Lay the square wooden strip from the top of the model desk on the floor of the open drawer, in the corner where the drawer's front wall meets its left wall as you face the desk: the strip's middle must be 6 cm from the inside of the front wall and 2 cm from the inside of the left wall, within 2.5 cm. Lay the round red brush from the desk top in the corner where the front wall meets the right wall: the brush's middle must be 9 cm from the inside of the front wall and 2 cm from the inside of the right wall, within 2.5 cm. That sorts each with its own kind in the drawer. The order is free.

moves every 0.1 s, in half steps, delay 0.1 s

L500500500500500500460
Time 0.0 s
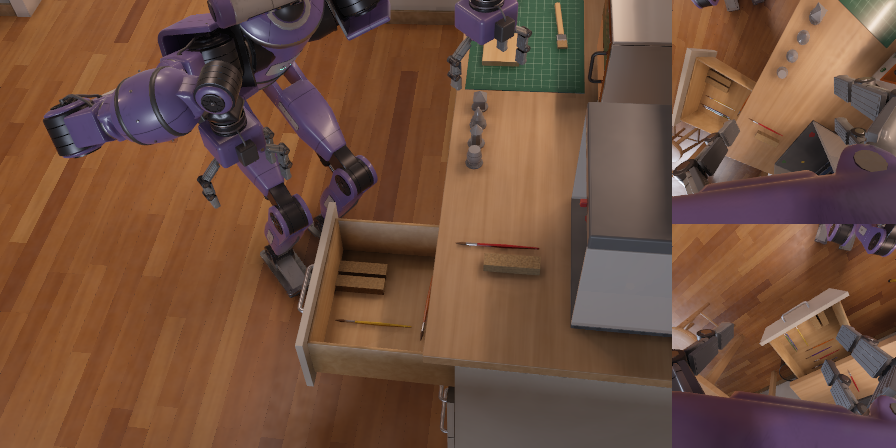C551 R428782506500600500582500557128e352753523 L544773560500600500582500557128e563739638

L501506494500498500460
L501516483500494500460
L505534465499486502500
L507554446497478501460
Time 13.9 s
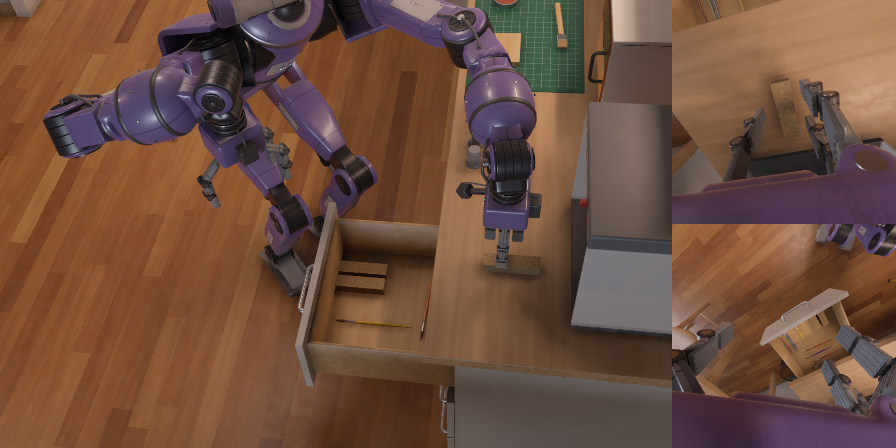C551 R428782506500600500582500557128e352753523 L548825492500600500518500598056e539764576

L500500500
hold
L500502500
L500512500e500500500
L503524499e500506500
L501536498e502512501
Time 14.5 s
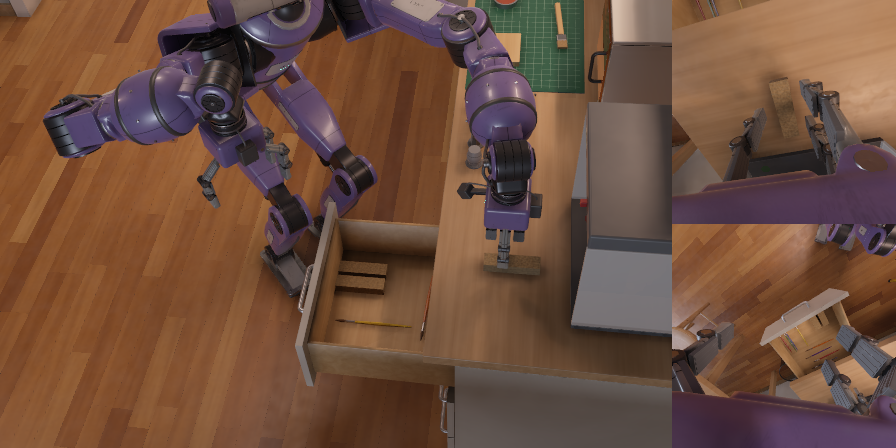C551 R428782506500600500582500557128e352752523 L548827493500600500518500598056e539765576

L500542500e505520502
L500534500500498500500e504516502
L502520501
hold
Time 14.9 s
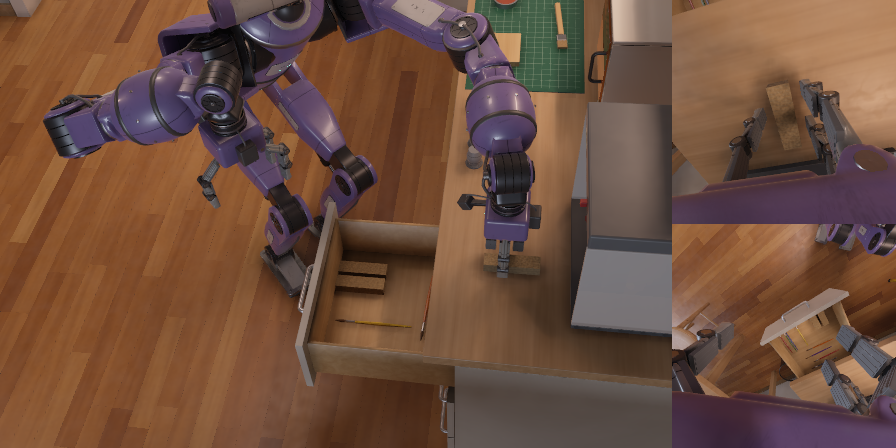C551 R428782506500600500582500557128e352752523 L548835492500600500517500598056e539768576

L500502500
hold
L500500500500500500467
hold
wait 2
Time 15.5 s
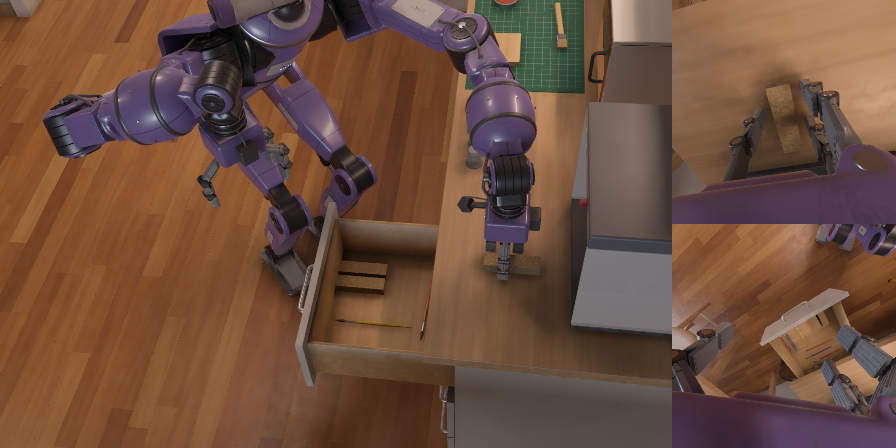C551 R428782506500600500582500557128e352753523 L548835492500600500517500598056e539768576

hold
hold
hold
hold
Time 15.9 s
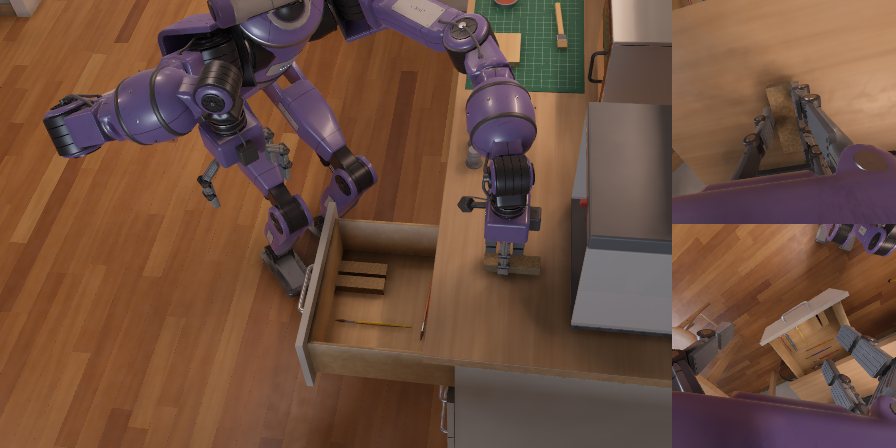C551 R428782506500600500582500557128e352753523 L548835492500600500517500598029e539768576

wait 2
L499484502
L494466504
L475456513
L451460526
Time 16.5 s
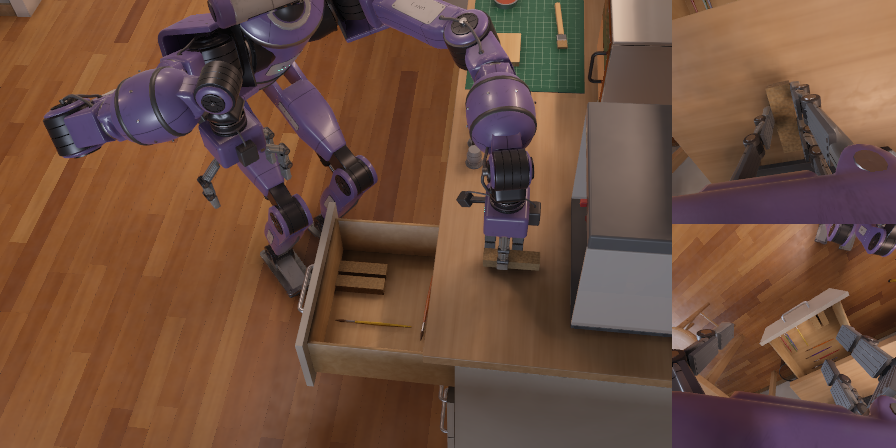C551 R428782506500600500582500557128e352752523 L546830494500600500517500598029e541764578

L429478540
L412494548
L407502550
L407502550e514476522
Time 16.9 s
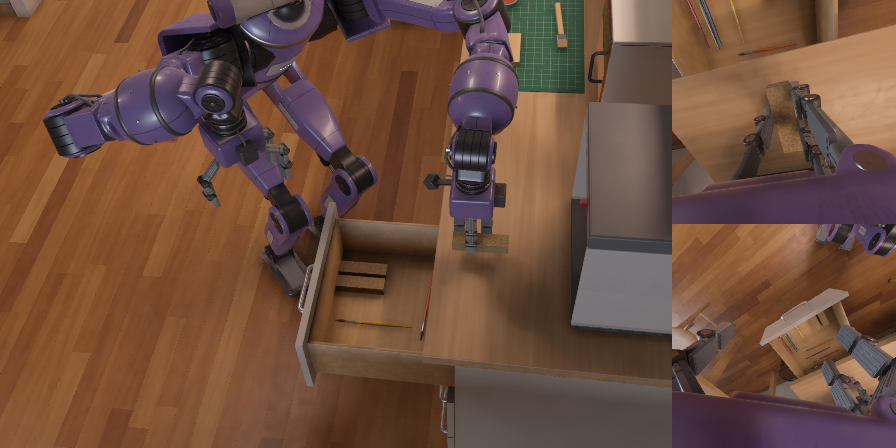C551 R428782506500600500582500557128e352753523 L528827503501600499517500598029e547757585

L406502552e506478516
L406502552e501478512
L406504552502502501500
L409510551
